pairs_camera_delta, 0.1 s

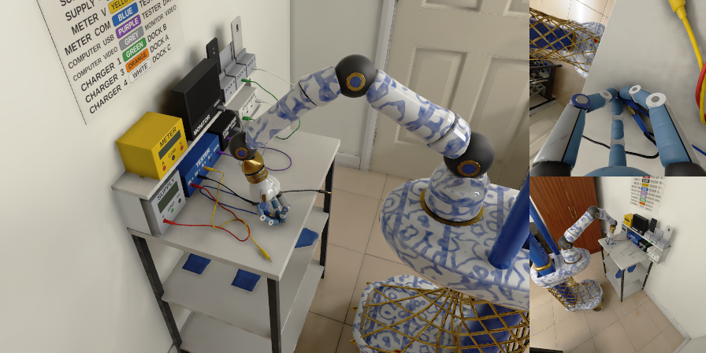R 40 118 1224, 38 78 50, -82 4 57, 7, tips 0 -9 147, 11 6 147, -11 6 147. Base. Camera 1749, -4 -74 -67

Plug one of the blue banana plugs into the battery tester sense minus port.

position x=+0 y=+0 z=+0 rotation rx=+0.0 ry=+0.1 rz=+0.0 grip=-7 thumb thumb_x=+0 thumb_y=+5 thumb_z=+0 index index_x=+0 index_y=+1 index_z=+0 middle middle_x=+0 middle_y=+1 middle_z=+0 | base forward=+0 left=+0 turn_left=+0.0
